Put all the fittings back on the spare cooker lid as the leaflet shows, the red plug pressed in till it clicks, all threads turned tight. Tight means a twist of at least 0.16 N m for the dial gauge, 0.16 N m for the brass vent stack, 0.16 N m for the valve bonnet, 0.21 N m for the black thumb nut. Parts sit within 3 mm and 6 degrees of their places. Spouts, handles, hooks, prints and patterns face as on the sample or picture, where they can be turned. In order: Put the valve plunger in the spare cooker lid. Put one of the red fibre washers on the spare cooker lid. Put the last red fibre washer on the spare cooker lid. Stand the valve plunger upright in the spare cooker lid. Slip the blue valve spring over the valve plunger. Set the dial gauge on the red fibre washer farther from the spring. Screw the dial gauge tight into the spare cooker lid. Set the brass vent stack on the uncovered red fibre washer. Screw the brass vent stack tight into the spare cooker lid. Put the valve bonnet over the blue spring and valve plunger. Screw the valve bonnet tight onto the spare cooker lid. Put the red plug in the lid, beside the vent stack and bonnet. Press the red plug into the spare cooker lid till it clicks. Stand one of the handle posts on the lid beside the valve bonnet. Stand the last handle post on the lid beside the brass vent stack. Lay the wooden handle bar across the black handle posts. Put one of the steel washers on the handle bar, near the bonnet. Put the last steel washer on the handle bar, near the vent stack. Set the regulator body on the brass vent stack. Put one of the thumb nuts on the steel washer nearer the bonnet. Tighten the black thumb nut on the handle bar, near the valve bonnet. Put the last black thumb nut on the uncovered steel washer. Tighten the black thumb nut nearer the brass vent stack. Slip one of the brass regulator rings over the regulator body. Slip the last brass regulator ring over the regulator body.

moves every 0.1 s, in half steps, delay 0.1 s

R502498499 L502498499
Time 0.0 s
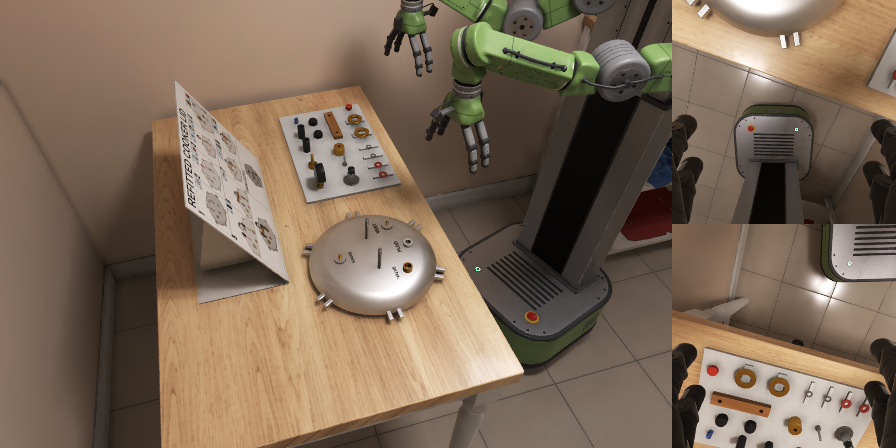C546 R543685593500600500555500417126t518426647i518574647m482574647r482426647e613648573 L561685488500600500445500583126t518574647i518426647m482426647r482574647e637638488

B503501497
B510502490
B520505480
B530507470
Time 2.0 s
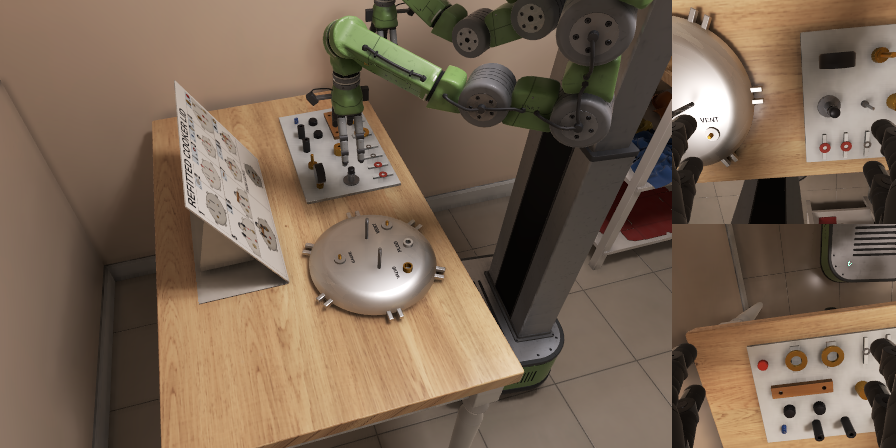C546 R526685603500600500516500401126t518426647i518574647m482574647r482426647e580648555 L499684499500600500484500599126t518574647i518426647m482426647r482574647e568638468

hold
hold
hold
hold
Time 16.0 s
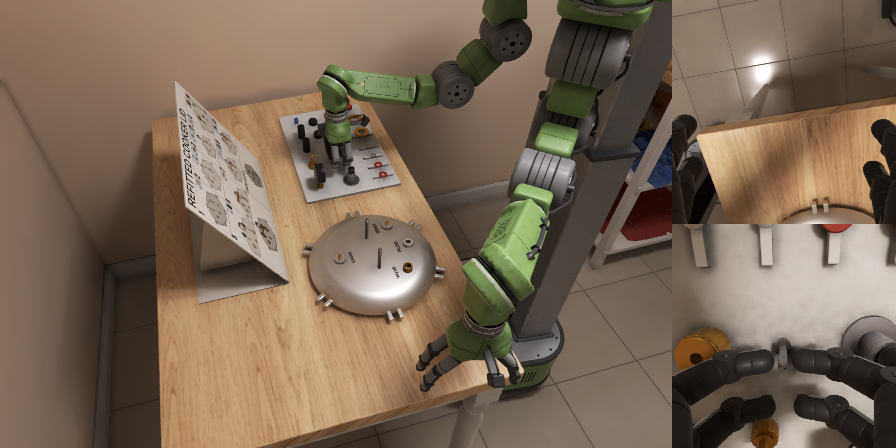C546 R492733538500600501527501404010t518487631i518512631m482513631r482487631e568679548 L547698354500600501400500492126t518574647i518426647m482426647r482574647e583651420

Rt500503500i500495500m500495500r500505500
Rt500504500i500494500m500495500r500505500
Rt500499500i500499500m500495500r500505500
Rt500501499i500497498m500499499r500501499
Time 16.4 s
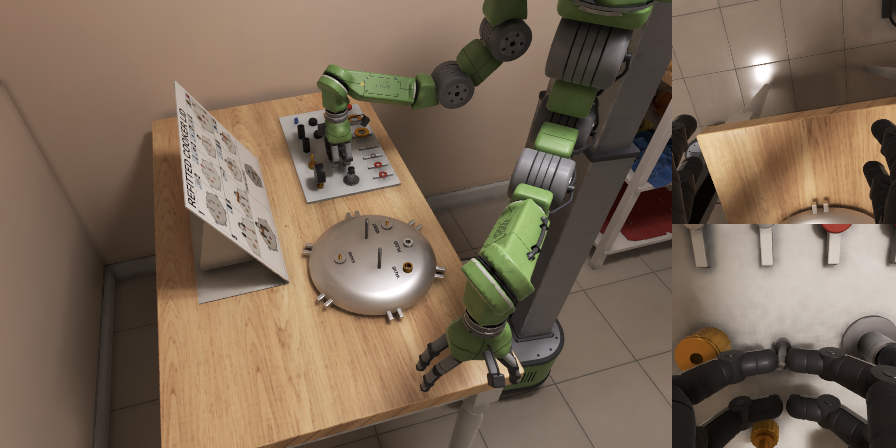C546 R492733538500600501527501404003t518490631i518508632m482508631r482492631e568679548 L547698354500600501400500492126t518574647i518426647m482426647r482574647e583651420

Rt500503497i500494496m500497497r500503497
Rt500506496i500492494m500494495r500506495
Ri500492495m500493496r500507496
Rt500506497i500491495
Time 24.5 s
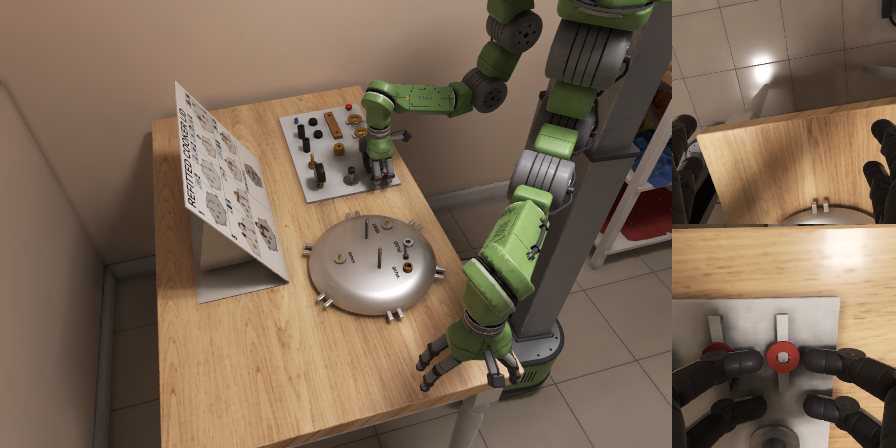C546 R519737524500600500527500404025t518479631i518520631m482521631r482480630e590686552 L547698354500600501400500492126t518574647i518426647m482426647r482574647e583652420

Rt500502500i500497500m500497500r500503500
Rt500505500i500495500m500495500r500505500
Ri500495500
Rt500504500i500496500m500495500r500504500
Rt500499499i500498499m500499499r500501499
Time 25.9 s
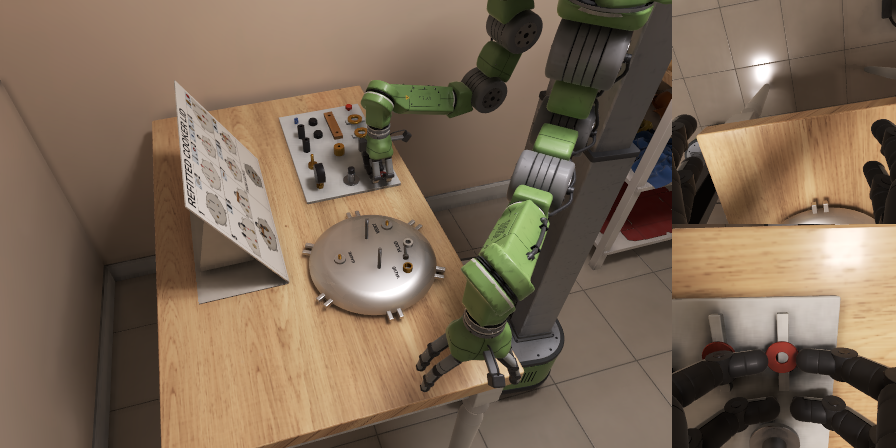C546 R519736524500600500527500404018t518482631i518516631m482512628r482489629e589686552 L547698354500600501400500492126t518574647i518426647m482426647r482574647e583652420

R500432465
R499418437
R499418413
R498426397
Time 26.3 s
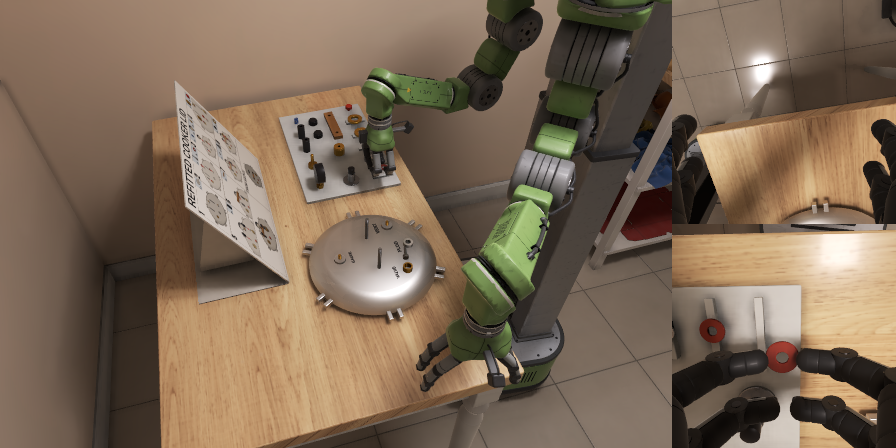C546 R519721514499600500527501404018t518482631i518516631m482511628r482489629e582681548 L547698354500600500400500492126t518574647i518426647m482426647r482574647e583652420

R498438387
R498452383
R499474378
R499498378
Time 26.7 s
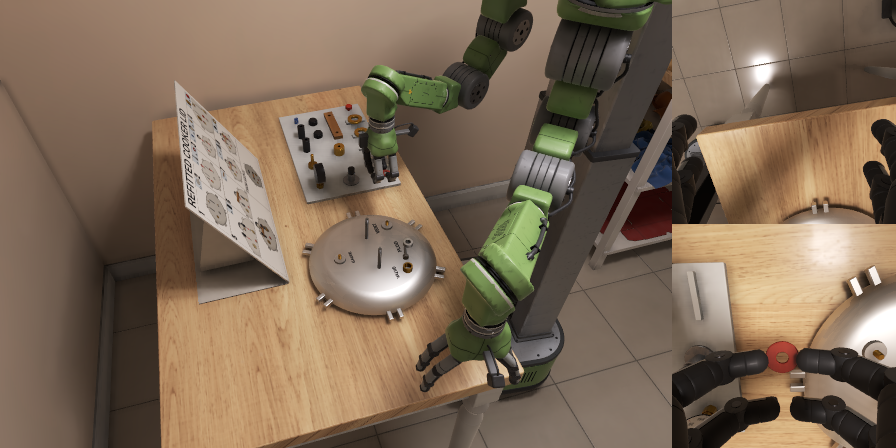C546 R518709489500600501527501404018t518482631i518516631m482511628r482489629e569674535 L547698354500600500400500493126t518574647i518426647m482426647r482574647e583652420

R499538401
R499568427
R499568462
R500552488
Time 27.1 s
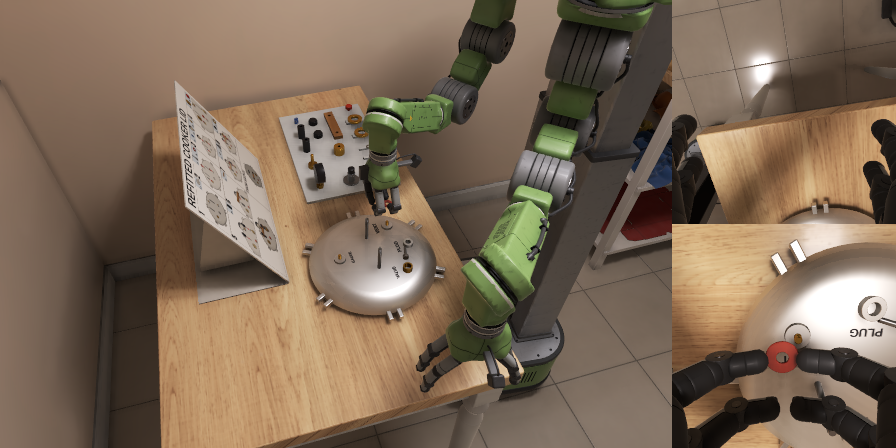C546 R518718468500600502527501404018t518482631i518516631m482511628r482489629e564680524 L547698354500600500400500492126t518574647i518426647m482426647r482574647e583652420

R502530502496502501500
hold
hold
hold
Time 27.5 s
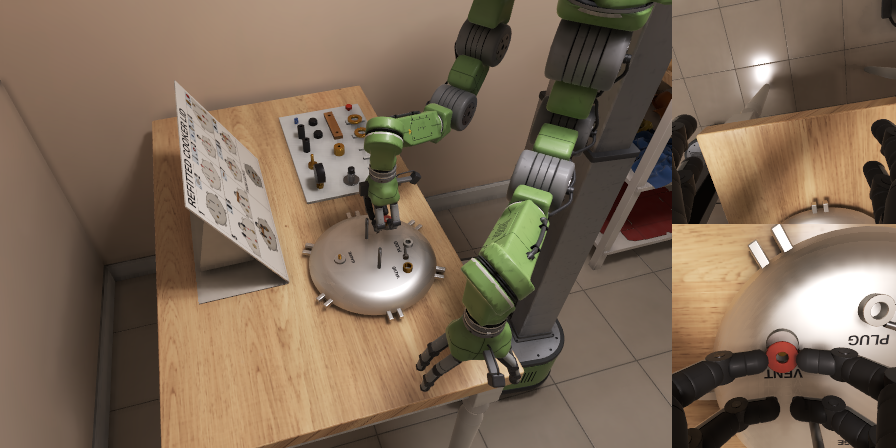C546 R518724468500600500526500403018t518482631i518516631m482511628r482489629e565681525 L547698354500600500400500492126t518574647i518426647m482426647r482574647e583652420

R500502502
R502504502
R502510502
R502516502
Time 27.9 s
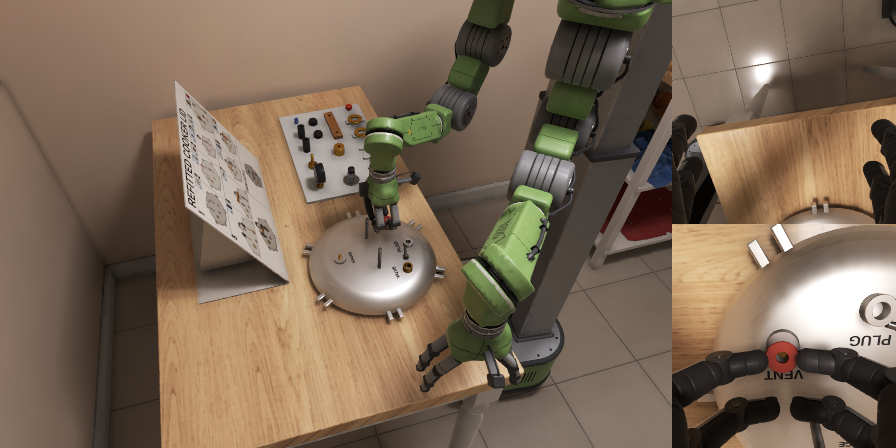C546 R518725467500600500526500403018t518482631i518516631m482511628r482489629e565682525 L547698354500600501400500492126t518574647i518426647m482426647r482574647e583652420

R500516502
R500514502
hold
hold
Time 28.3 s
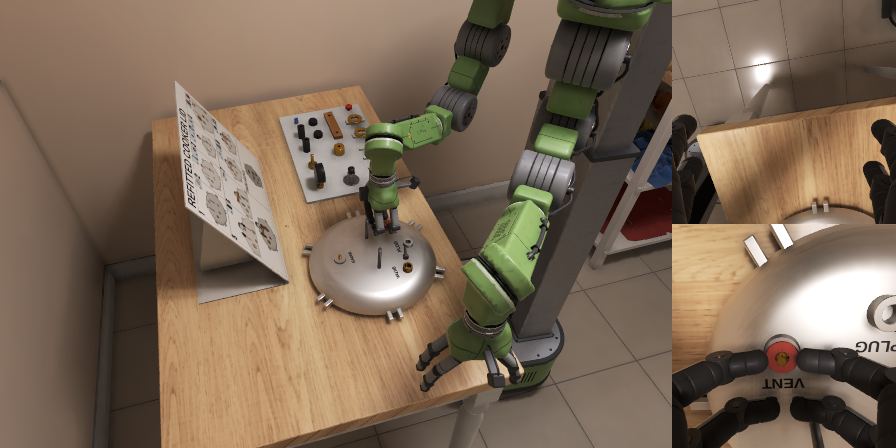C546 R518728468500600500526500403018t518482631i518516631m482511628r482489629e565683526 L547698354500600501400500492126t518574647i518426647m482426647r482574647e583652420

hold
Rt500503499i500495498
Rt500501500i500498499
R500496502t500499500i500501500m500501500r500499500
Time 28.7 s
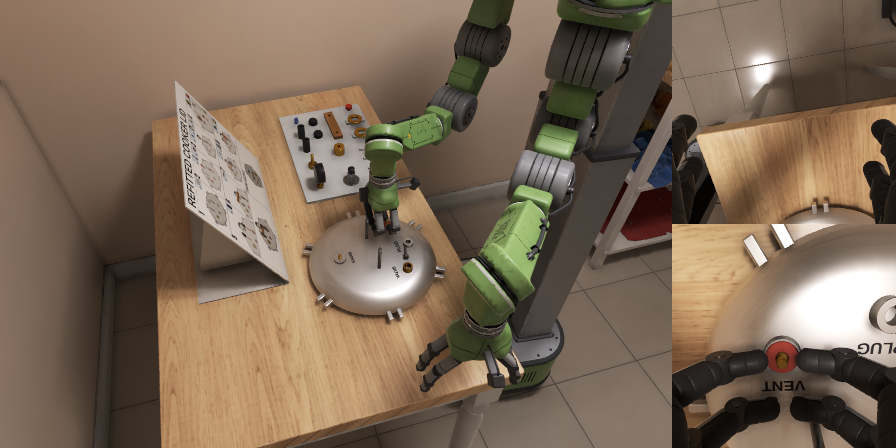C546 R518728468500600500526500403018t518482631i518516631m482511628r482489629e565683526 L547698354500600501400500492126t518574647i518426647m482426647r482574647e583652420

R501494504t500498500i500502500m500502500r500498500
R502480510t500497500i500503500m500503500r500497500
R502466520t500495500i500505500m500508501r500492501
R502462555t500497500m500507502r500492502
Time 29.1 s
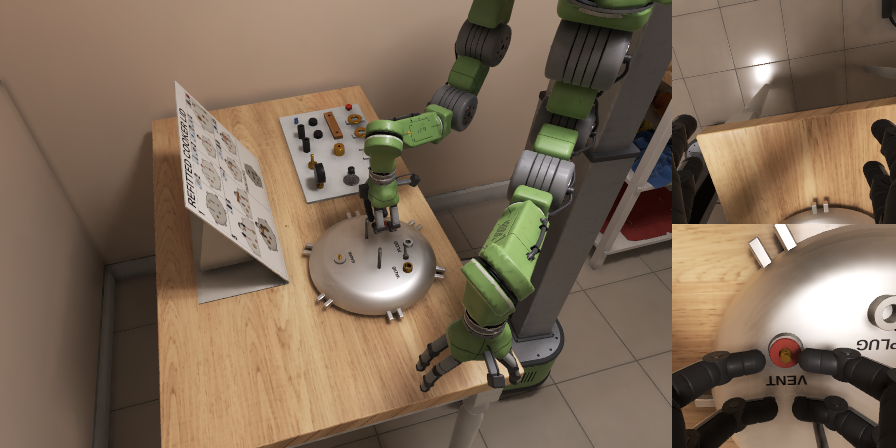C546 R518724469500600500526500403024t518479631i518519631m482515628r482486629e566682527 L547698354500600501400500492126t518574647i518426647m482426647r482574647e583652420

R500468589t500499500m500506502
R497482612r500496501
R497496622m500502501
R498508626
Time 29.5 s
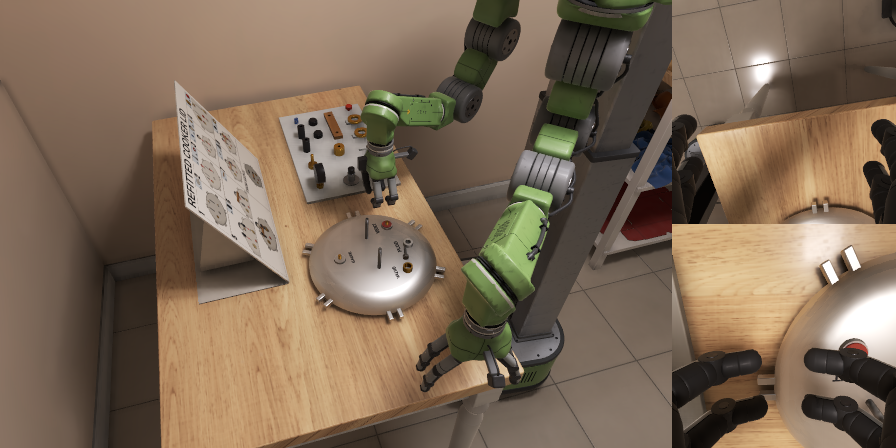C546 R517720492500600499526499403028t518478631i518522631m482520630r482479630e572683539 L547698354500600501400500492126t518574647i518426647m482426647r482574647e583652420

R498516626
R498524624
R497528622
R498532616
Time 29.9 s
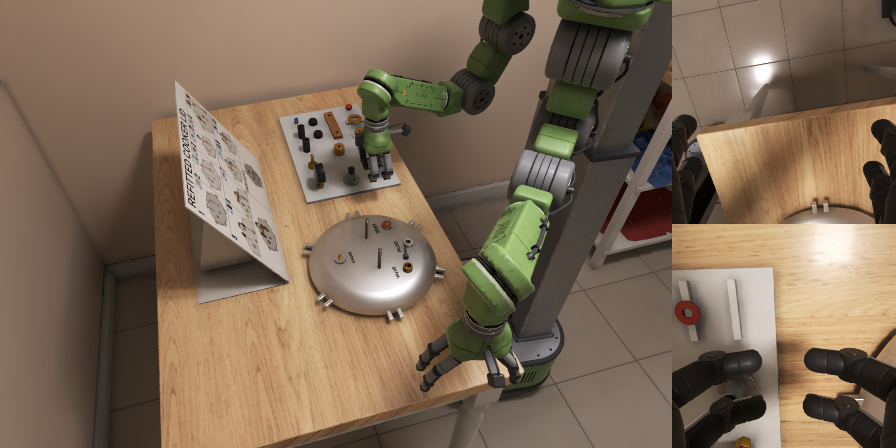C546 R516724518500600499526499403028t518478631i518522631m482521631r482479630e583685549 L547698354500600501400500492126t518574647i518426647m482426647r482574647e583652420

R500536604
R501534577
R500528547
R500518522
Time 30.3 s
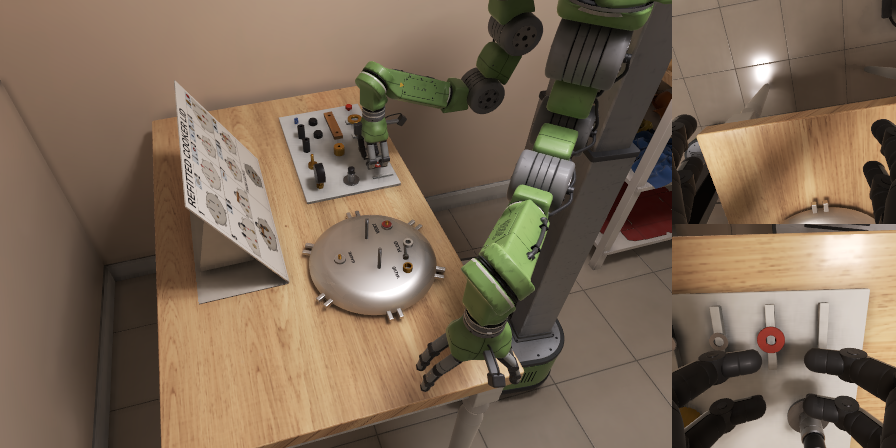C546 R516731535500600499526499403028t518478631i518522631m482521631r482479630e589686551 L547698354500600501400500492126t518574647i518426647m482426647r482574647e583652420

hold
hold
hold
R502510502t500501500i500499500
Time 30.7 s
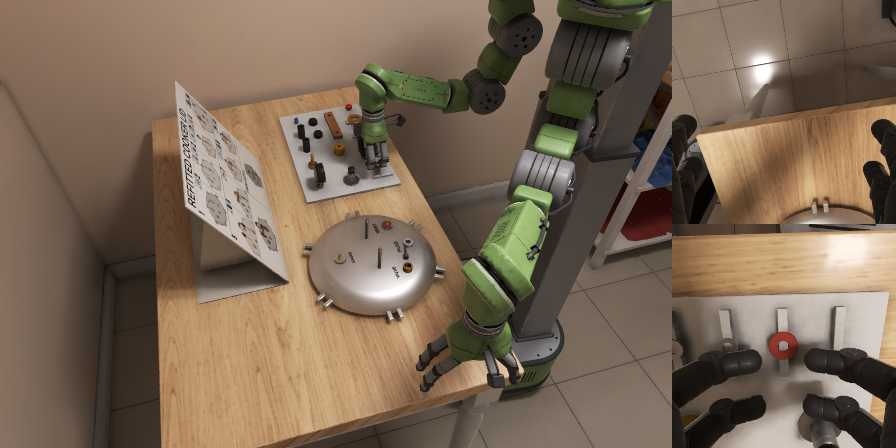C546 R516732535500600500526500403028t518478631i518522631m482521631r482479630e589686551 L547698354500600501400500492126t518574647i518426647m482426647r482574647e583652420

R502522502
R500524502
R500518502
R502510502
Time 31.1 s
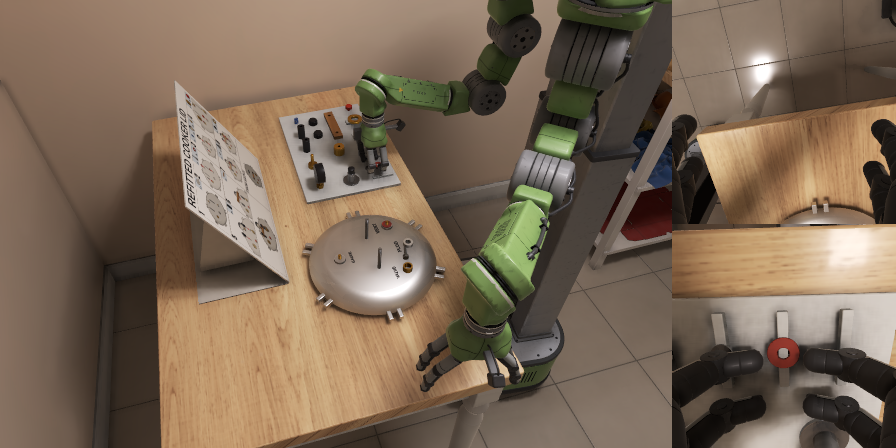C546 R516736535500600500526500403026t518479631i518521631m482521631r482479630e590687551 L547698354500600501400500492126t518574647i518426647m482426647r482574647e583652420

hold
hold
Rt500503500i500497500m500497500r500503500
Rt500505500i500495500m500495500r500505500
Ri500495500m500495500
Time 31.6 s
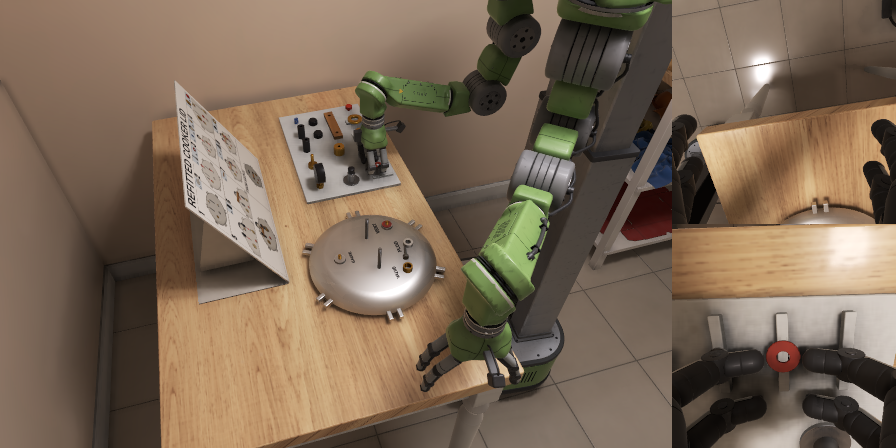C546 R516737535500600500526500403021t518482631i518519631m482519631r482481630e590688551 L547698354500600501400500492126t518574647i518426647m482426647r482574647e583652420

Rt500504500i500496500m500495500r500505500
Rt500499499i500498498m500499499r500501499
Rt500501498i500494497m500497498r500503498
Rm500497498r500503498
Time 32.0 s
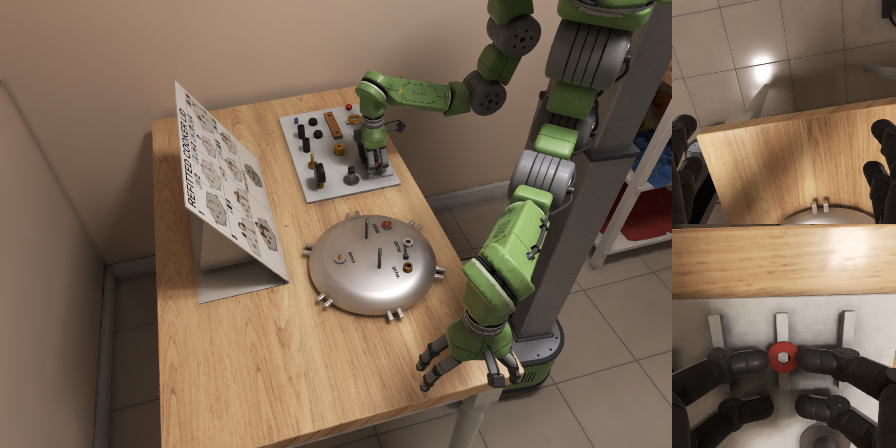C546 R516737535500600500526500403018t518482630i518516630m482515630r482485630e590688551 L547698354500600501400500492126t518574647i518426647m482426647r482574647e583652420

Rt500504498i500494498m500496498r500504498
Rr500503499
hold
Rm500499500
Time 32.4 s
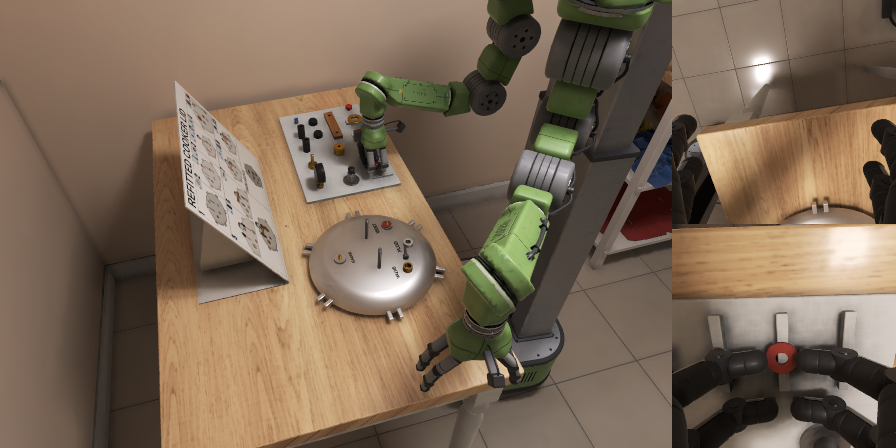C546 R516737535500600500526500403018t518482630i518516631m482511628r482488628e590688551 L547698354500600501400500492126t518574647i518426647m482426647r482574647e583652420

R500498502
R500482498
R498460490
R492444467500498500500
R483436440
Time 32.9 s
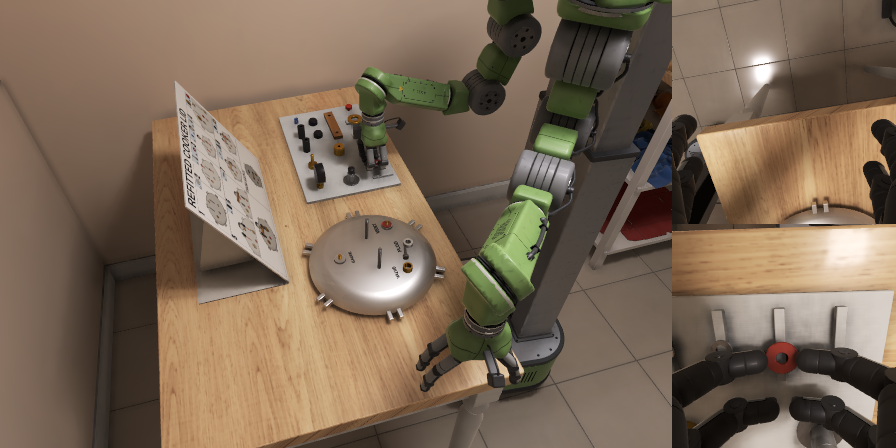C546 R515731533500600500526500403018t518482630i518516631m482511628r482489628e587686551 L547698354500600501400500492126t518574647i518426647m482426647r482574647e583652420

R475440417
R472450401
R469460392
R468468390
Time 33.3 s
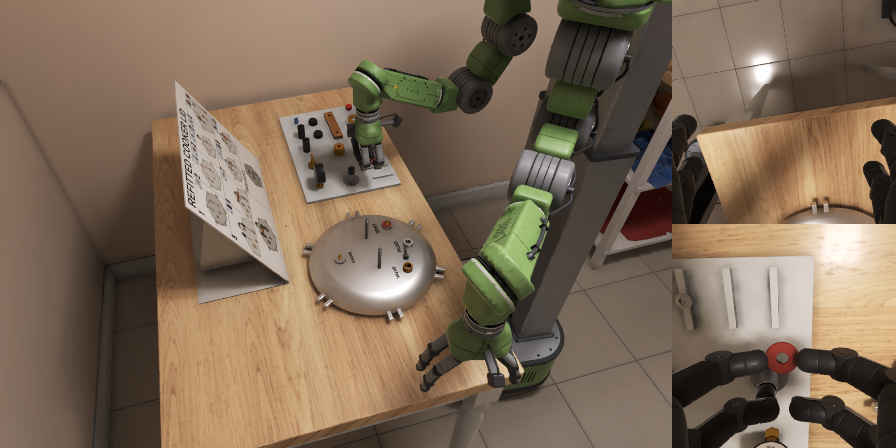C546 R510719514500600501527501404018t518482630i518516631m482511628r482489628e573682544 L547698354500600500400500492126t518574647i518426647m482426647r482574647e583652420

R470474389
R470480389
R468486388
R468490388
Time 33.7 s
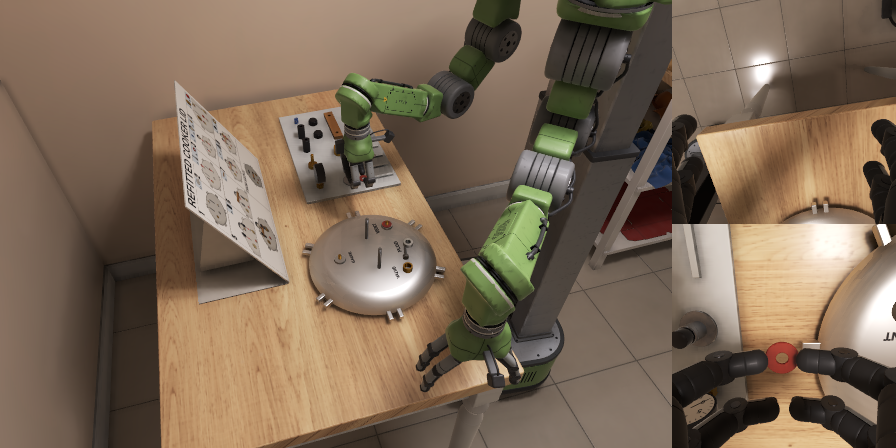C546 R503714489500600501527501404018t518482630i518516631m482511628r482489628e559677530 L547698354500600500400500492126t518574647i518426647m482426647r482574647e583652420

R468496388
R468500388
R468506388
R468514390
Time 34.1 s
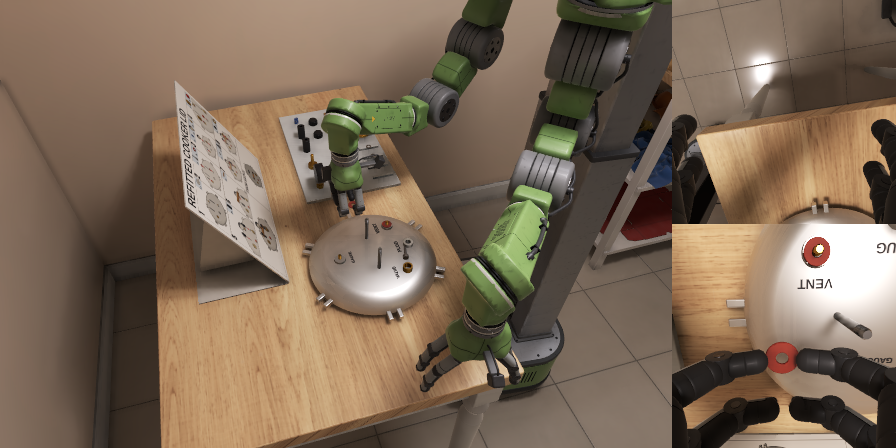C546 R495714464501600501527501404018t518482630i518516631m482511628r482489628e547670513 L547698354500600500400500492126t518574647i518426647m482426647r482574647e583652420

R470524400
R473532417
R484536446
R491534473
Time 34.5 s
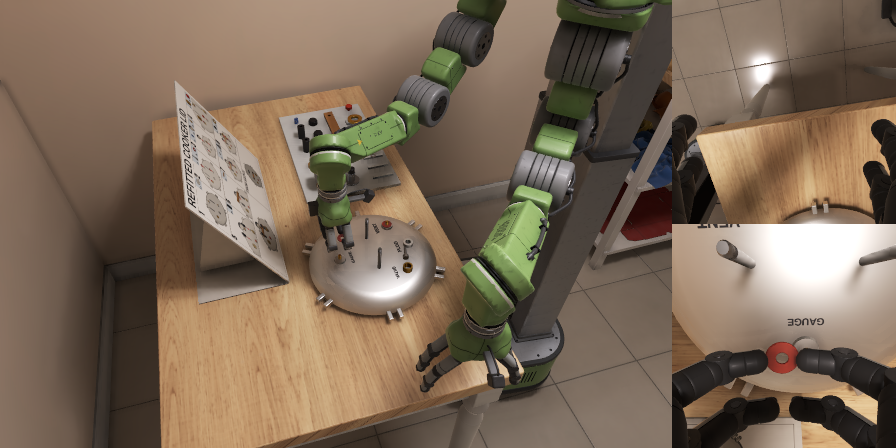C546 R489720443501600502527501404018t518482630i518516631m482511628r482489628e540658500 L547698354500600500400500492126t518574647i518426647m482426647r482574647e583652421

R497522492
hold
hold
hold
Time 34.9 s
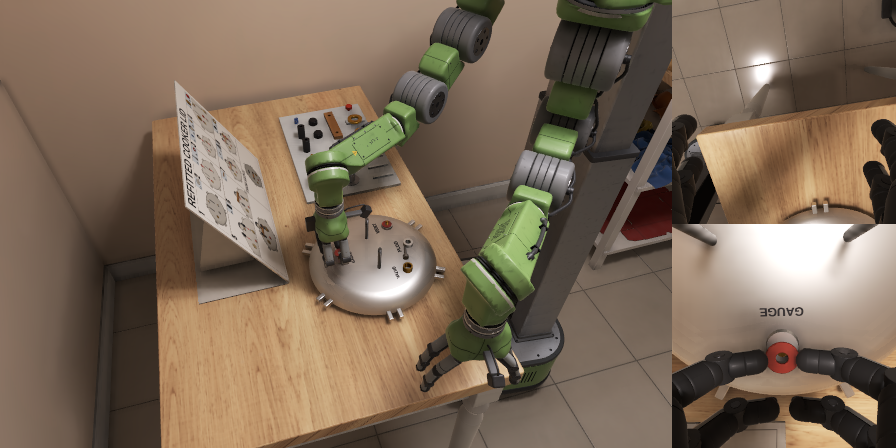C546 R489724441500600500527500404018t518482630i518516631m482511628r482489628e540657499 L547698354500600500400500492126t518574647i518426647m482426647r482574647e583652421

R502502502
R502504502
R502508502
R503514504
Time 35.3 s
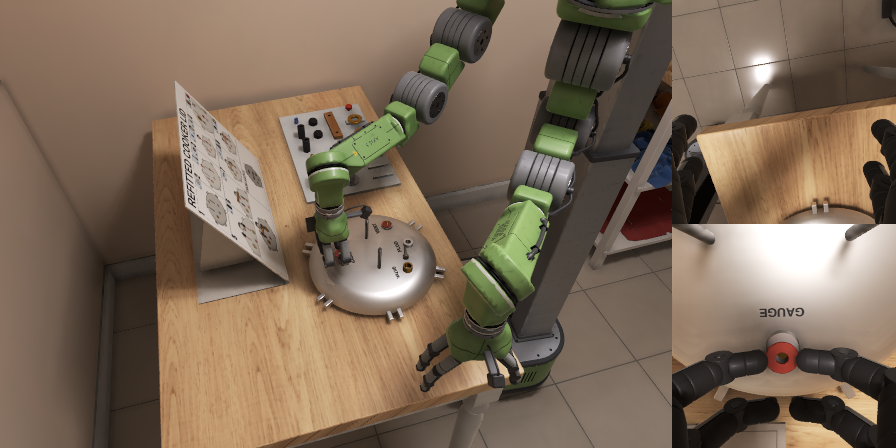C546 R489725441500600500527500404018t518482630i518516631m482511628r482489628e540657499 L547698354500600501400500492126t518574647i518426647m482426647r482574647e583652420

R503516504
R503514504
R502508502
hold
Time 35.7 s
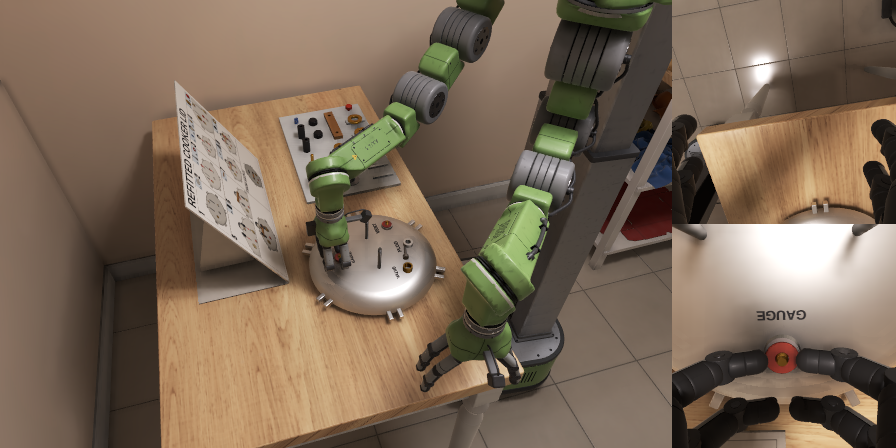C546 R489728441500600500527500404018t518482630i518516631m482511628r482489628e540657499 L547698354500600501400500492126t518574647i518426647m482426647r482574647e583652420

hold
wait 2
Rt500503499i500495498
R503496504t500501499i500498499
Rt500499500i500501500m500501500r500499500
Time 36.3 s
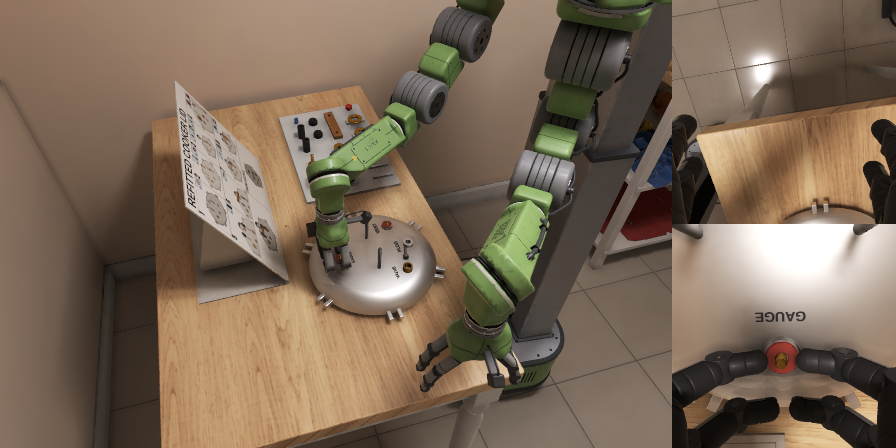C546 R489728441500600500527500404018t518482631i518516631m482511628r482489628e540657499 L547698354500600501400500492126t518574647i518426647m482426647r482574647e583652420

R501492504t500498500i500502500m500502500r500498500
R503476504t500497500i500503500m500503500r500497500
R507454503500498500500t500497500i500504500m500507501r500494501
R528432509500482500500t500499500m500507502r500494502
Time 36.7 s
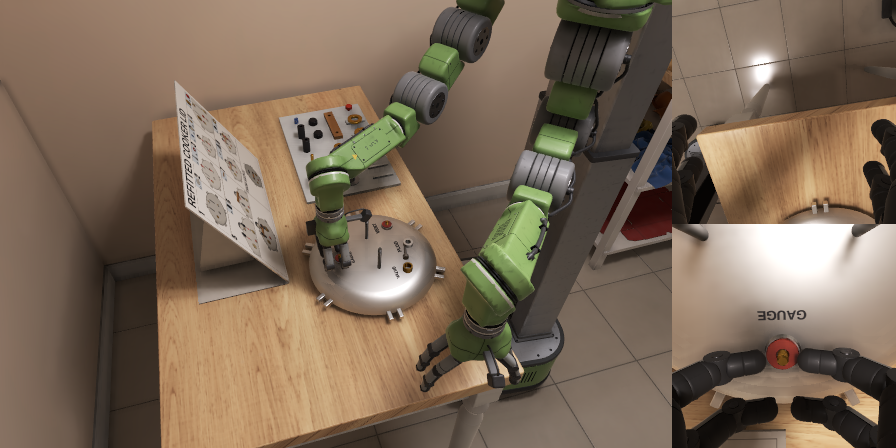C546 R489725441500600500527500404022t518480631i518518631m482513628r482487628e541658499 L547698354500600501400500492126t518574647i518426647m482426647r482574647e583652420

R554422517500462500500m500506502r500495502
R579440523500430500500r500496502
R594468526502400500500
R603492529502386500500
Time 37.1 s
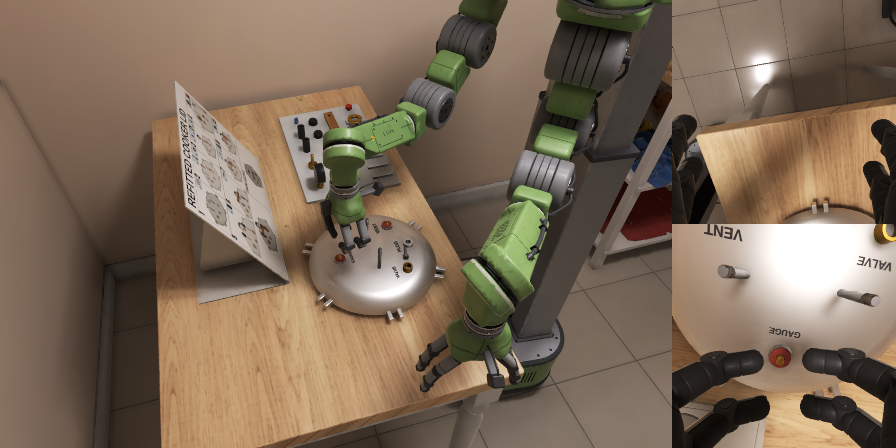C546 R502711444499600499562500421025t518479631i518520631m482520630r482481630e551667505 L547698354500600501400500492126t518574647i518426647m482426647r482574647e583652420

R602508527502388500500
R600524527504406499500
R594534526504428497500
R571538520502460498500
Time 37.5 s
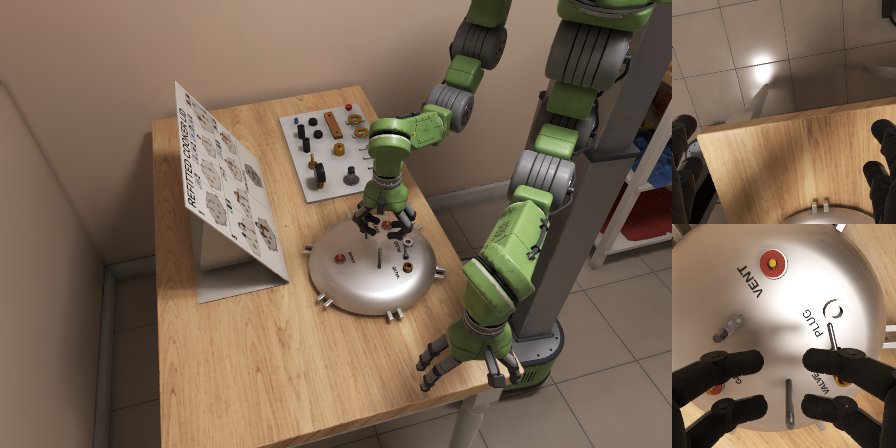C546 R523714450499600500599501485025t518479631i518520631m482520630r482480631e564675514 L547698354500600501400500492126t518574647i518426647m482426647r482574647e583652420

R545534514
R519520507
R507506503 L500498502
R502498502500500500500
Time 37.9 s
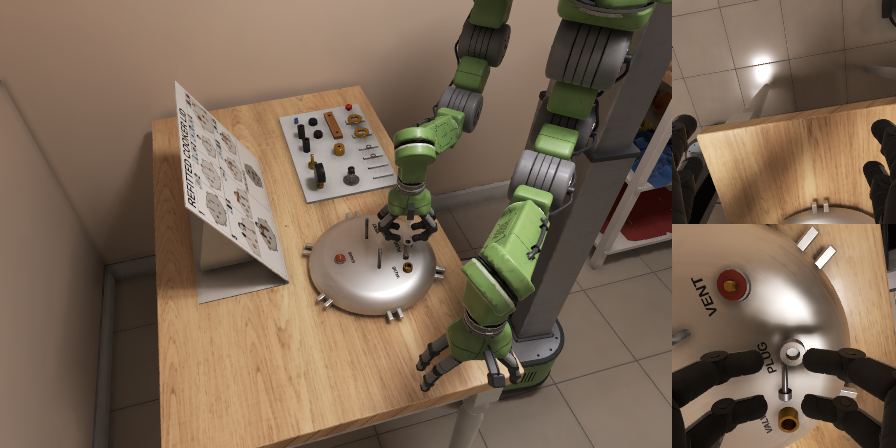C546 R531720452500600500600500496025t518479631i518520631m482520630r482480631e567678517 L547698354500600501400500492126t518574647i518426647m482426647r482574647e583652420

hold
Rt500499503i500498501m500498501r500502501
R500498502
Rt500498503
Rt500498502i500499501m500498501r500502501
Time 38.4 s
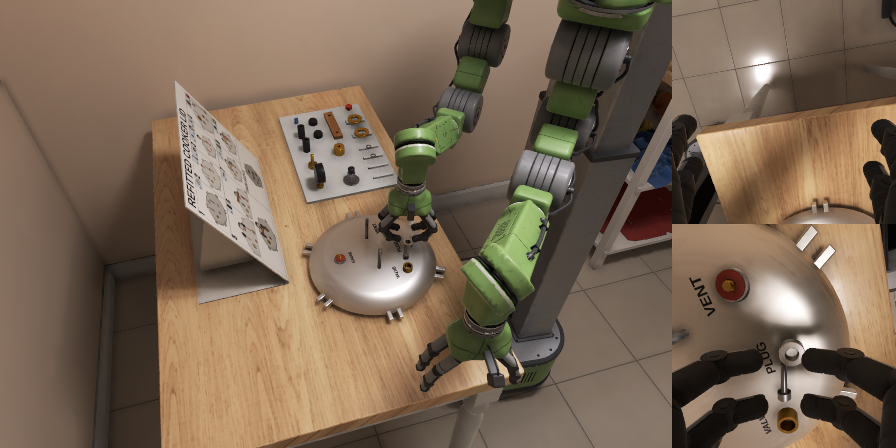C546 R531720452500600500600500496025t518478633i518519632m482518631r482481631e567678517 L547698354500600501400500492126t518574647i518426647m482426647r482574647e583652420

hold
Ri500500501
Rm500498501r500502501
Ri500501501
hold
Ri500501501m500498501r500502501
hold
Ri500501501
Rm500498501r500502501
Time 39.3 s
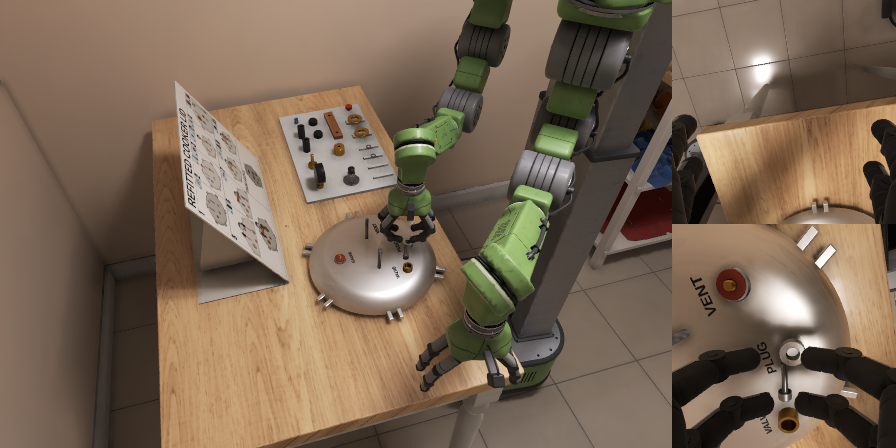C546 R531720452500600500600500496027t518477635i518520634m482515633r482485634e567678517 L547698354500600501400500492126t518574647i518426647m482426647r482574647e583652420

R502500502t500499502i500502502m500496501r500504501
R502508502i500502502m500496501r500504501
R500514502t500499502i500502502m500496501r500504501
R501510504t500499501i500502502m500496501r500504501
Rt500499501i500502502m500496501r500504501
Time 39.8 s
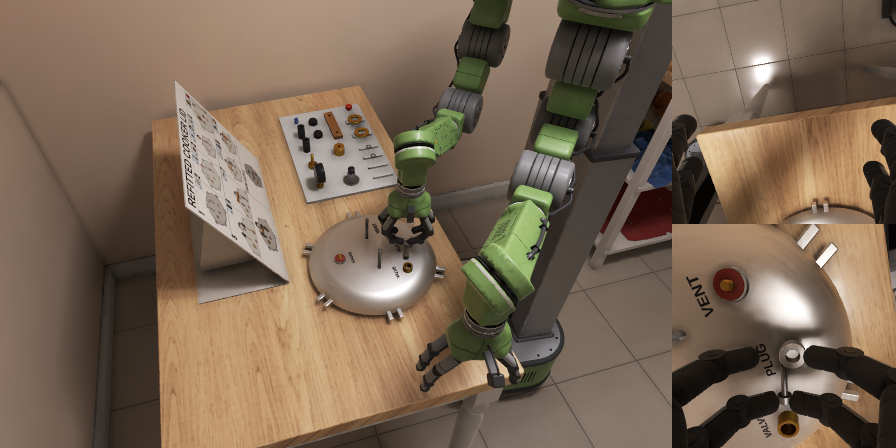C546 R531722452500600500600500496031t518475637i518522636m482510635r482489635e567679517 L547698354500600501400500492126t518574647i518426647m482426647r482574647e583652420

Ri500502502m500497501r500503501
Ri500502502m500499502r500501502
Ri500502502r500500502
R502500502i500503502m500501502r500499502
R502502502i500503502m500502502r500498502
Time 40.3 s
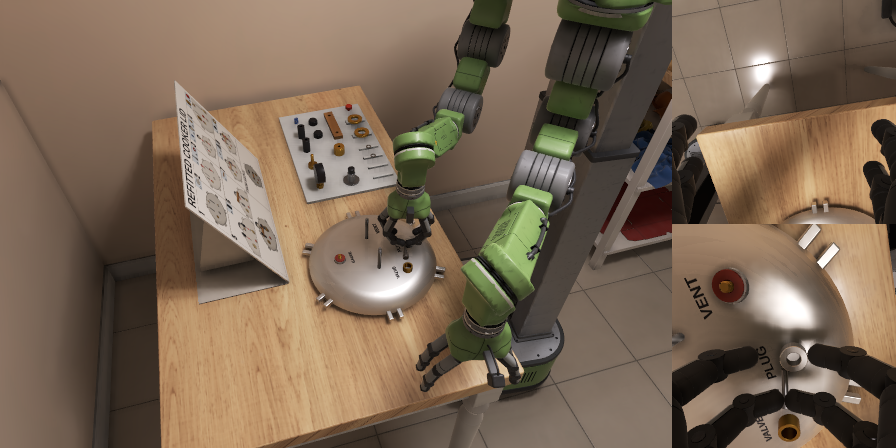C546 R531722452500600500600500496035t518475638i518526639m482508637r482492638e567679518 L547698354500600501400500492126t518574647i518426647m482426647r482574647e583652420

Ri500503502m500502502r500498502
R500502502t500499501i500503502m500502502r500498502
R500502502t500498502i500503502m500502502r500498502
R502502502t500496504i500503502m500502502r500498502
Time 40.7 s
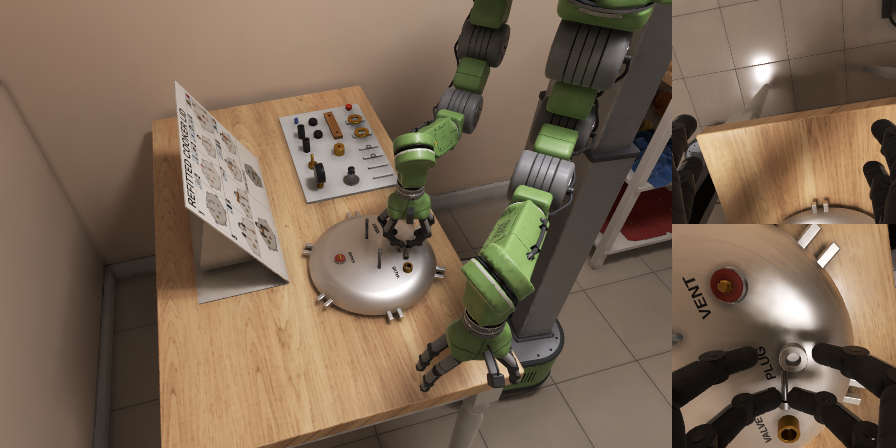C546 R531723452500600500600500496039t518474639i518529642m482510640r482490640e567679518 L547698354500600501400500492126t518574647i518426647m482426647r482574647e583652420

R502502502t500494505i500503502m500502502r500498502
R502502502t500494505i500503502m500502502r500498502
R500502502t500494504i500503502m500502502r500498502
R500502502t500494503i500503502m500502502r500498502
